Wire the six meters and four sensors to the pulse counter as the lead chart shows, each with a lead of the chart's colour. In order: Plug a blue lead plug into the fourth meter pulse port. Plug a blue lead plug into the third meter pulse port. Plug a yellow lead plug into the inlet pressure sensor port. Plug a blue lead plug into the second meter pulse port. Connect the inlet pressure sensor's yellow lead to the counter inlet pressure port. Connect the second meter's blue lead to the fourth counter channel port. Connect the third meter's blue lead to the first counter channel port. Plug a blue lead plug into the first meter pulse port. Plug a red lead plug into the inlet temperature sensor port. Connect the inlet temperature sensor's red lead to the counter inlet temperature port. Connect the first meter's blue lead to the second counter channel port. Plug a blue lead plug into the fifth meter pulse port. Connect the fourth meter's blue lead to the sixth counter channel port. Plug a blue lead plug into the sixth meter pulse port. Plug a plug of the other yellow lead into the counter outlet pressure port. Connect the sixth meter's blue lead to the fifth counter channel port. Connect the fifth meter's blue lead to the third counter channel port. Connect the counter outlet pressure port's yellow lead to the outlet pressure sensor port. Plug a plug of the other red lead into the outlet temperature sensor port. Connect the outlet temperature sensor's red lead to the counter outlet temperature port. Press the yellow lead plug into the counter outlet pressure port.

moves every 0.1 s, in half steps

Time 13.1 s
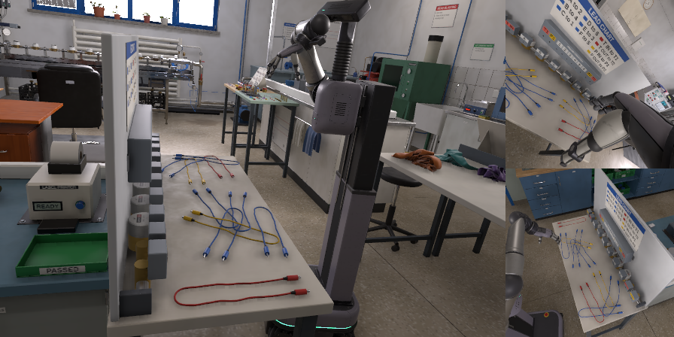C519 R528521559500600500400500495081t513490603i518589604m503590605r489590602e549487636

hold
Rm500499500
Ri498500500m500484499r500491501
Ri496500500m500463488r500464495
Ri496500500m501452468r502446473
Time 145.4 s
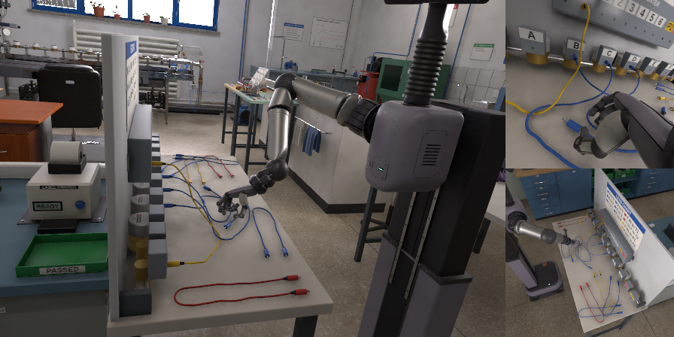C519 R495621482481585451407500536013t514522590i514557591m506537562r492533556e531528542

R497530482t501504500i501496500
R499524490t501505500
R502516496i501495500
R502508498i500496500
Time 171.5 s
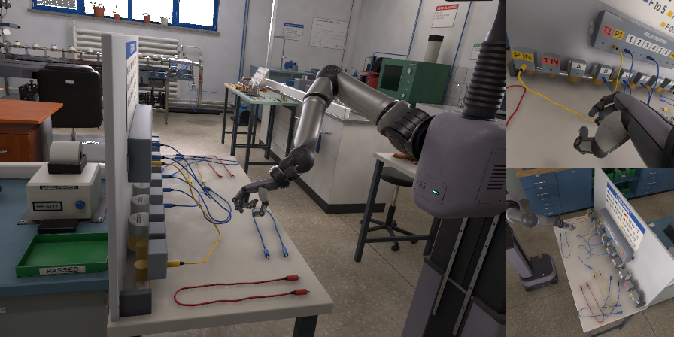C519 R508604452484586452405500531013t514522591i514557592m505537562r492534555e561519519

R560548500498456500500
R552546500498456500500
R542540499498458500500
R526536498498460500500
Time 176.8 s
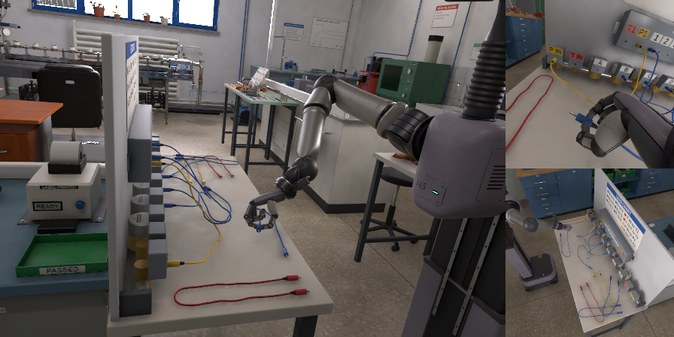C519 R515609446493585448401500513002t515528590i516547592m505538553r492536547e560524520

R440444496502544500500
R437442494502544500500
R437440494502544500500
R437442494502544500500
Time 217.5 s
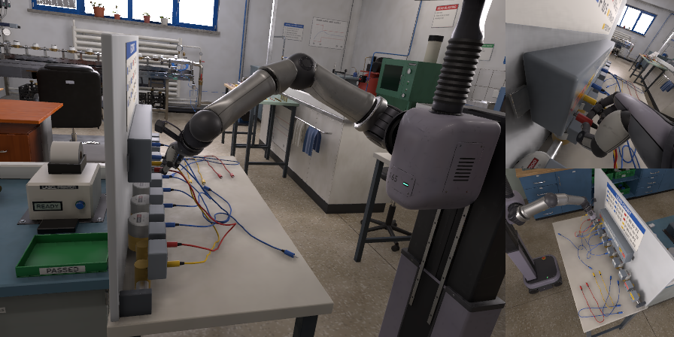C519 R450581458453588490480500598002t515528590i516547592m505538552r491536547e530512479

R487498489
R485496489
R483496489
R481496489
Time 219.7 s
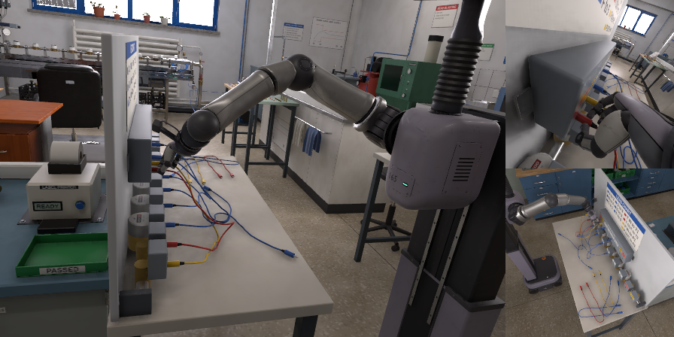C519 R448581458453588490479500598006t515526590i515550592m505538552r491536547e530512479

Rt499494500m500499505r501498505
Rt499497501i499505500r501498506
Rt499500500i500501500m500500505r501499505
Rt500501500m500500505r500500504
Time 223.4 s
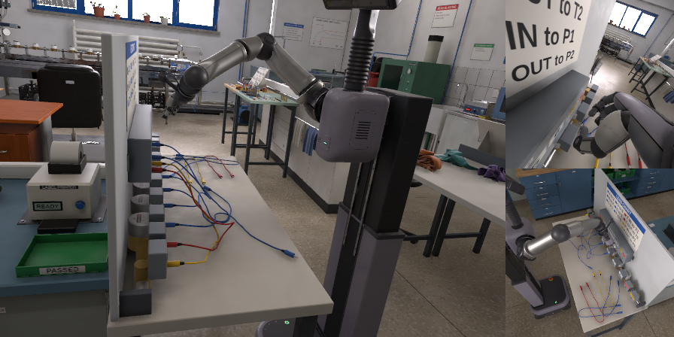C519 R431563539453588490479500598013t515522590i514557592m505537562r492534555e509498566

B501488500
hold
hold
hold
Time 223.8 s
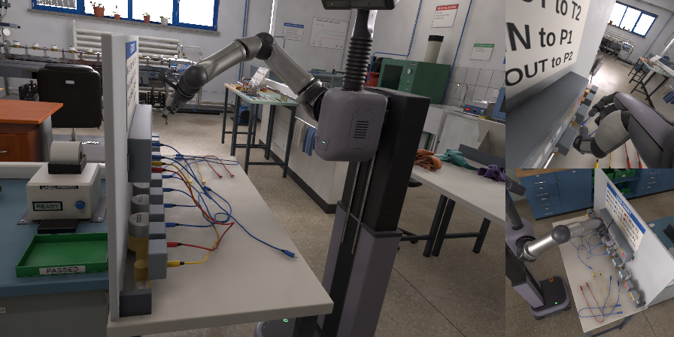C519 R430563541453588490479500598013t515522590i514557592m505537562r492534555e508498569

hold
hold
R504500498500492500500
R509500491500482500500
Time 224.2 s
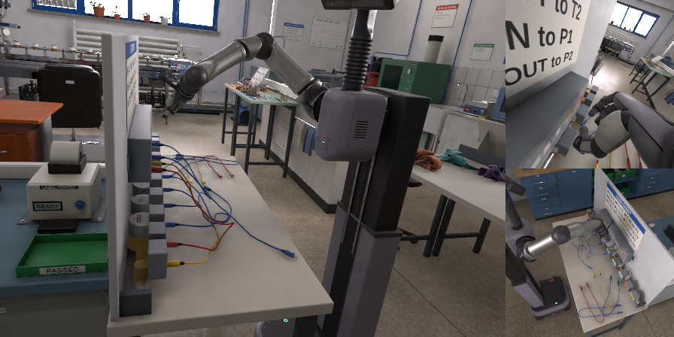C519 R430564542453588489478500598013t515522590i514557592m505537562r492534555e508498569

R521506482500470502500
R534512474500462502500
R551524458500456502500
R564530445500454500500
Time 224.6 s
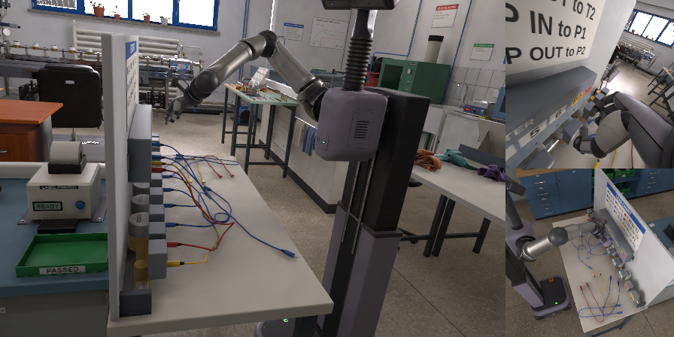C519 R436567536456587478455499589013t515522590i514557592m505537562r492534555e511496574

R572534435500454500500
R575536433498454500500
R577538430498454500500
R577538432498454500500
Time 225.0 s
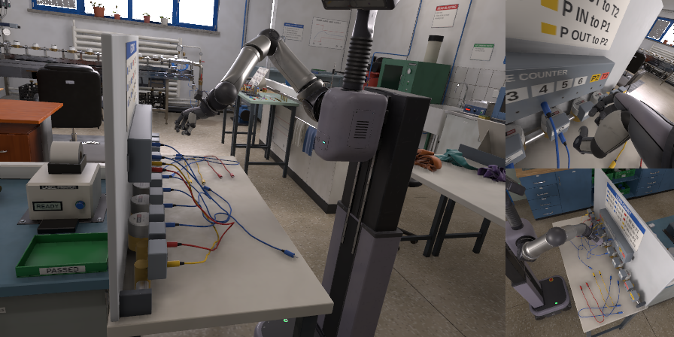C519 R450573524464587466431500573013t515522590i514557592m505537562r492534555e513495576

R577536430500454500500
R577536430500454500500
R577538430498454500500
R577538430498454500500
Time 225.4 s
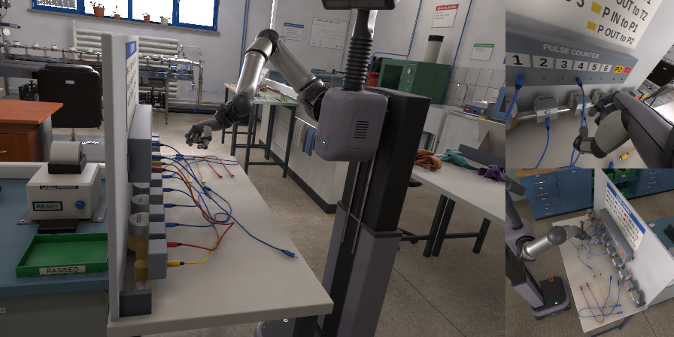C519 R464580511475587457413500550013t515522590i514557592m505537562r492534555e512495574

R577538430498454500500
R577538430498454500500
R577538430498454500500
R577540430500454500500e472530472
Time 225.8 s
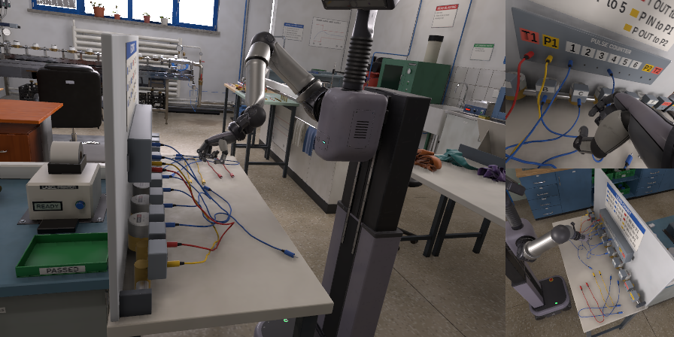C519 R478587499488586451403500524013t515522590i514557592m505537562r492534555e509498569

R575538431498454500500e472532468
R575538431498454500500e473534464
R575538429498454500500
R575538429498452500500
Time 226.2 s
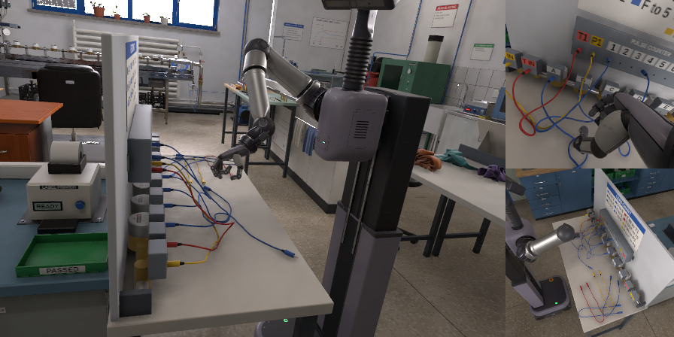C519 R492594486502586449400500495013t515522590i514557592m505537562r492534555e504504562

R575538429498452500500
R575536431498454500500
R577538430500454498500
R575538429500454498500
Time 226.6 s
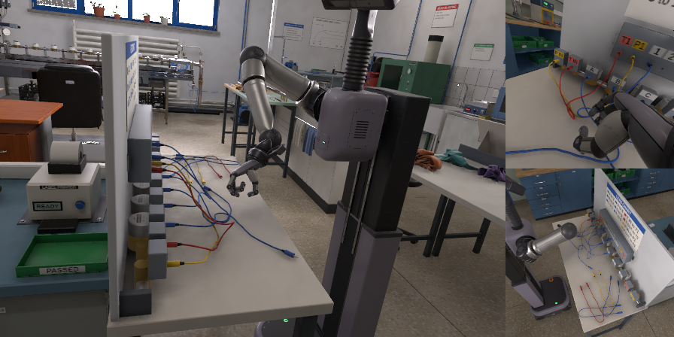C519 R505601473517586452406500467013t515522590i514557592m505537562r492534555e501510552

R577538428498454498500
R575538429498454500500
R575536429498454500500
R573536431498454500500
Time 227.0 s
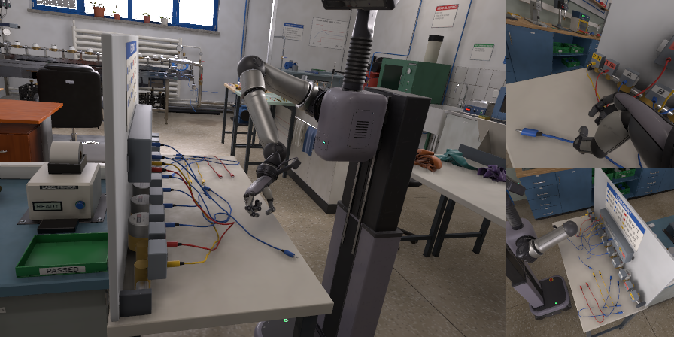C519 R519608461530585458419500441013t515522590i514557592m505537562r492534555e500517541

R566534439498454498500
R554532448500454498500
R538530463500456500500
R522528476500462500500
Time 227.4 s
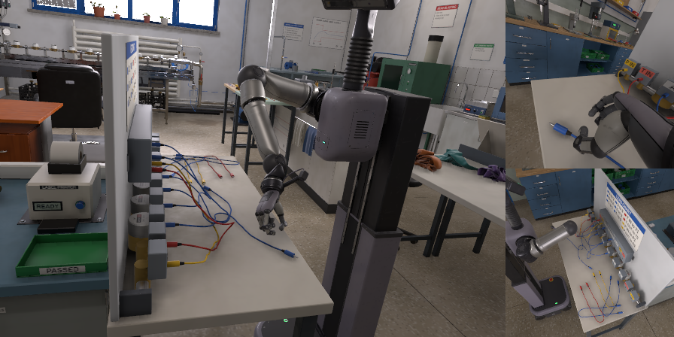C519 R529614452542585468439500421013t515522590i514557592m505537562r492534555e501524533

R509524489498474500500
R504516498
R500508500500496500500
hold
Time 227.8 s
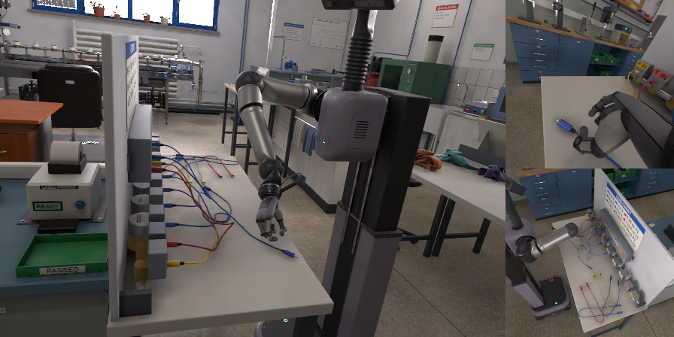C519 R529617452544585471446500416013t515522590i514557592m505537562r492534555e500529533

hold
R502498500500500500500
hold
R502500500
R510508495500502500500
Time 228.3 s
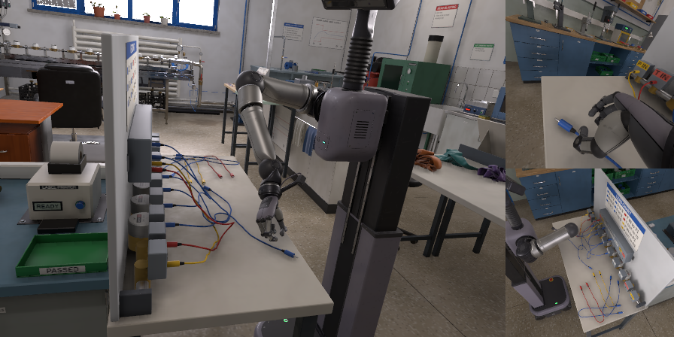C519 R529617452544585471446500416013t515522590i514557592m505537562r492534555e500528532

R519518491500504500500
R527528486500506500500
R531532484500506500500
R527534486
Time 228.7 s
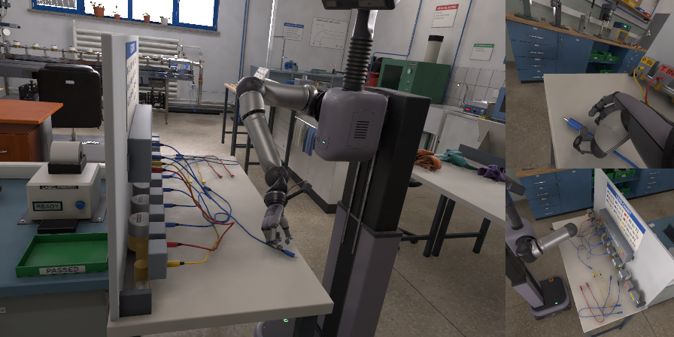C519 R534622449544585470443500418013t515522590i514557592m505537562r492534555e501533528

R521530488t500504500i500496500
R512524493t500505500i500495500
R506516498
R500510500i501495500
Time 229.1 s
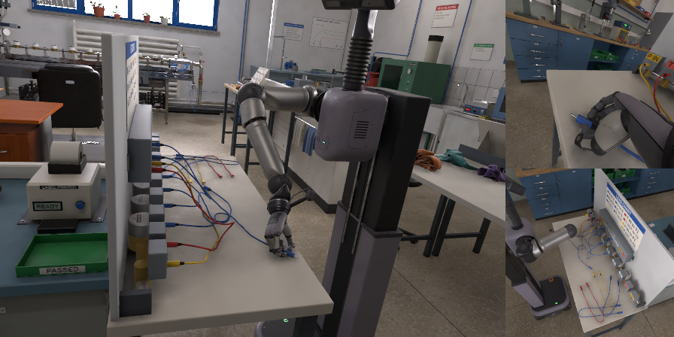C519 R536626448544585470443500418007t515526591i515553592m505537562r492534555e502537526

R500504500i501495500
Rt500501500i501495500
Rt500502500i500495500
Rt501504497i501495497m500500499r500500499
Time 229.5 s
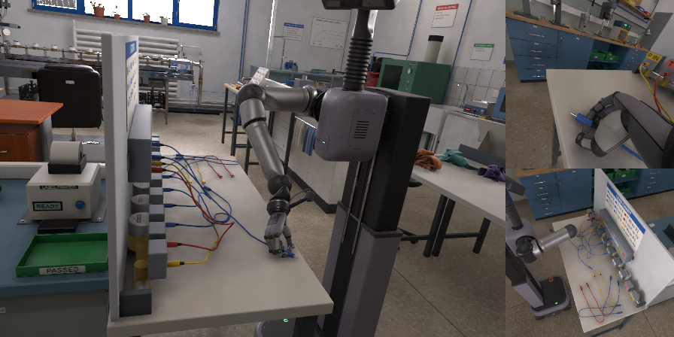C519 R536627448543585470443500418003t515527591i515548592m505537562r492534555e502538526

Rt501510494i502490493m500500497r500500497
R502494500t502515491i503486490
R502488500m500500497
R502476500t502516492i503485491m500500497r500500498
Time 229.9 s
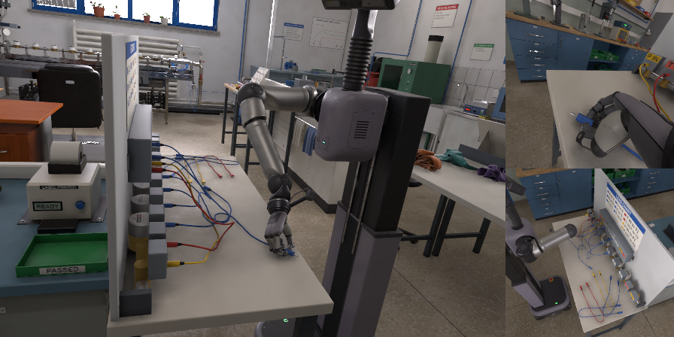C519 R536626448544585470443500418002t515528589i516547591m506537559r492534552e502537526

R502466500r500500498
R500454500m500500497r500500498e499464510
R502450500r500500498e501458510
R500454500e503460508
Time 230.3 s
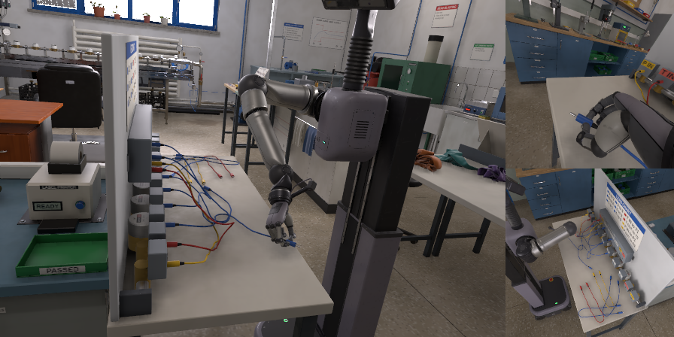C519 R536618448543585470443500418002t515528590i515547592m506537556r492534550e502531527

R502464500m500500498r500500498e506466502
R500480500
R502490500
Rm500501498r500501499
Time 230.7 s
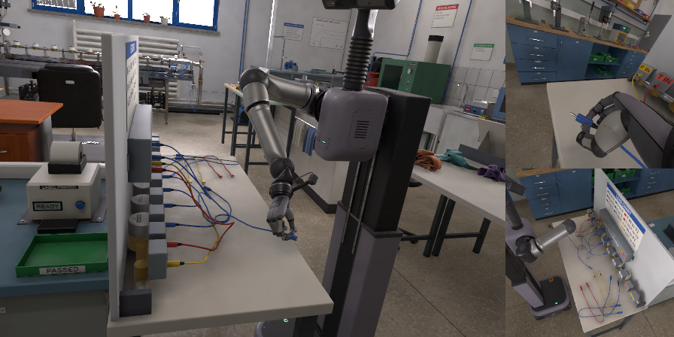C519 R536614448543585470443500418002t515528590i515547592m506537554r492534548e503526527

hold
hold
R500498502500508500500
R498498504502518500500t502516491i503485489r500501499
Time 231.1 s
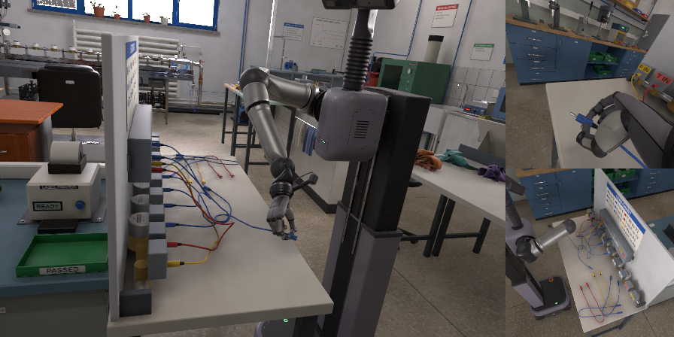C519 R536614448543585469440500420002t515528590i515547592m506538552r492535548e503526527

R493494509502530498500
R485488513504538498500
R471480520504544498500
R460474527504546500500
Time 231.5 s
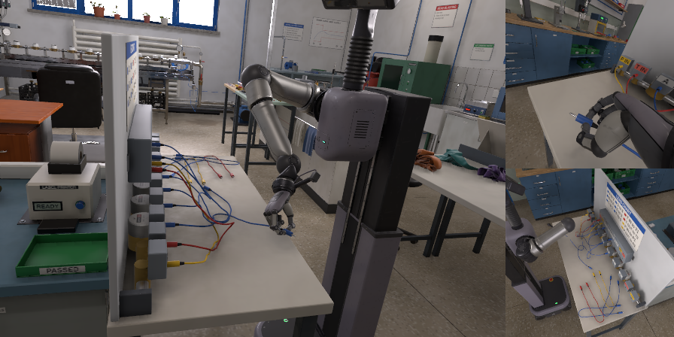C519 R532612450536585461423503436002t514528590i516547592m506538552r492536547e504523527

R448470534504546500500
R441466540504546498500
R437462543504546498500
R437460543504546498500
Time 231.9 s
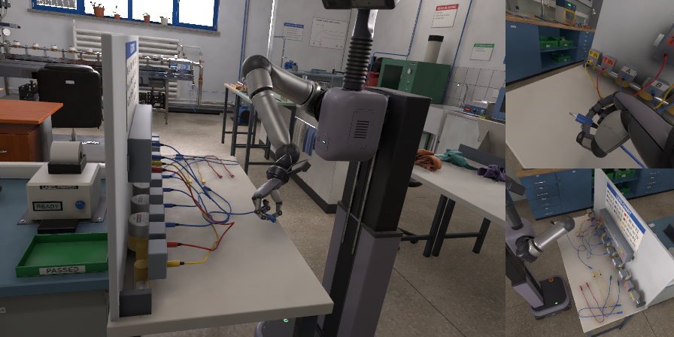C519 R522607456526585455410505457002t514528590i516547592m506538552r492536547e504516532

R437460541502546498500
R435460541502546498500
R435462541504546496500
R435460541504546496500
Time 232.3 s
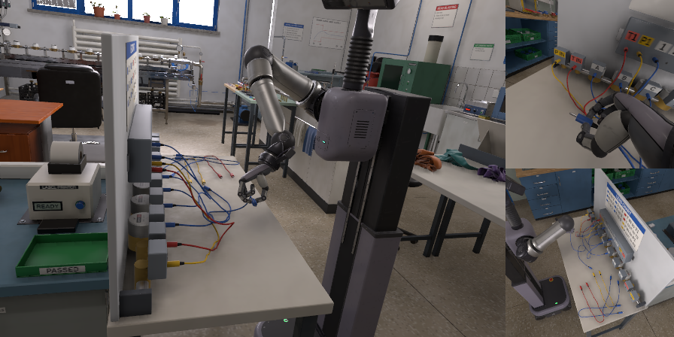C519 R508599465512586450401508488002t514528590i516547592m506538552r492536547e505509538

R435460541502546498500
R437460541502546498500
R437462541502546496500e505478536
R435460541502546496500
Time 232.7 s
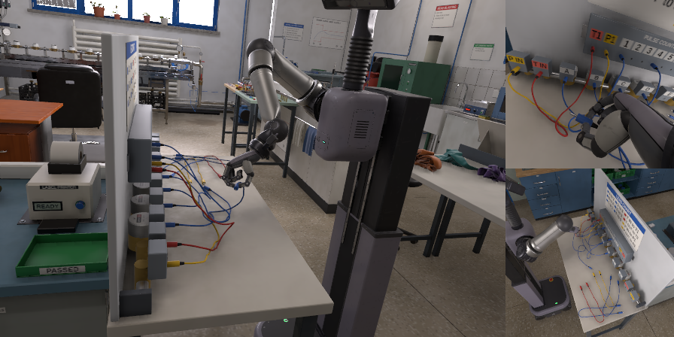C519 R496592472500586449402510517002t514528590i516547592m506538552r492536547e506504544

R435460541502546496500
R437460541502544496500
R437460541502546496500
R437460539500546496500
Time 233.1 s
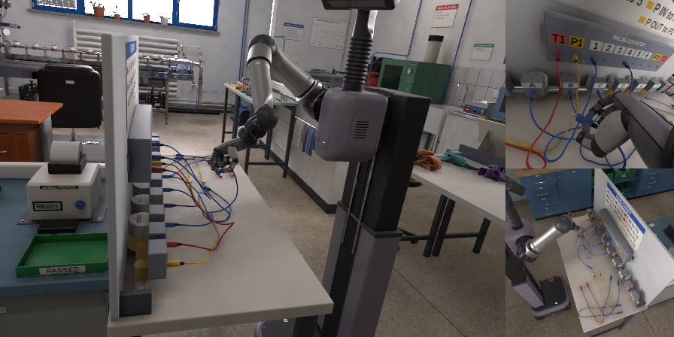C519 R484585480488587451411512544002t514528590i516547592m506538552r492536547e507501550

R435460539500546496500
R435460539500546496500
R435460541500546496500
R437460539500546498500
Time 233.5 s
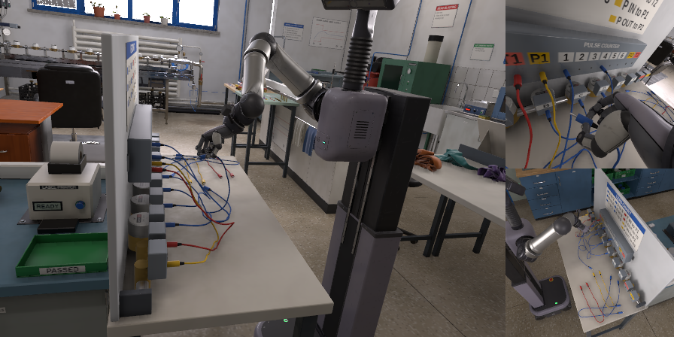C519 R472578487477587456427515567002t514528590i516547592m506538552r492536547e508499554

R437462539500546498500
R436466537500546498500
R438478530498546496500t503516491
R437492522498546496500
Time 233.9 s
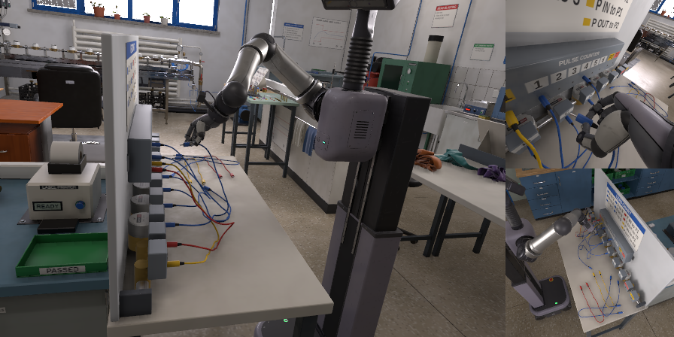C519 R460573494467587463450517585002t515528590i516547592m506538552r492536547e507499554

R441512510498546498500
R444528502498544498500
R452538495498542498500
R461540491498538498500
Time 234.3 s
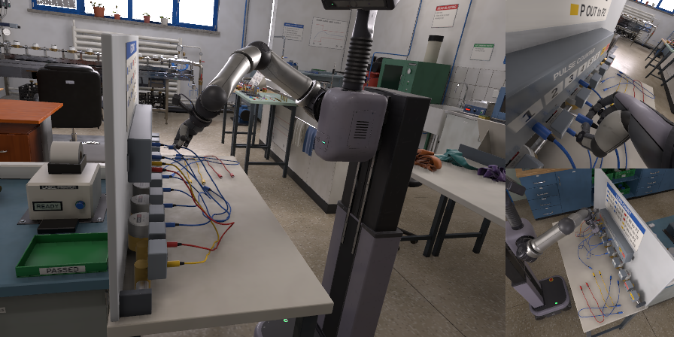C519 R449578495460587472475519595002t515528590i516547592m506538552r492536547e504506547

R475532492498528500500
R488518495
R496508498
hold
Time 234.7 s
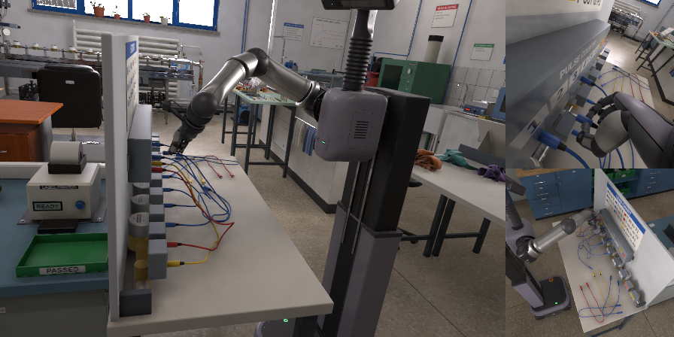C519 R446581494458587475484520597002t515528590i516547592m506538552r492536547e502511542

hold
hold
R492498497502502496500
R485496493503504492500
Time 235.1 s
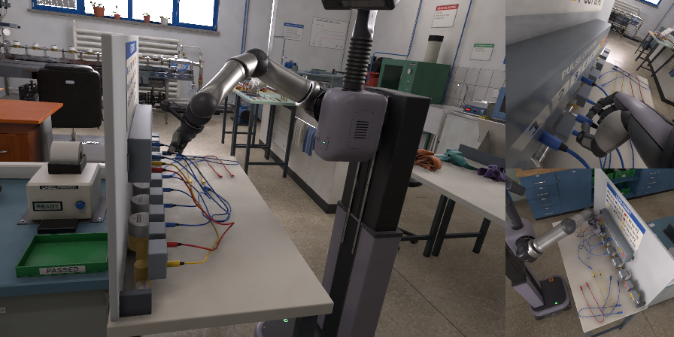C519 R446581494458587476484519597002t515528590i516547592m506538552r492536547e502512542

R481496491
R481498493
R484498495
R484498495
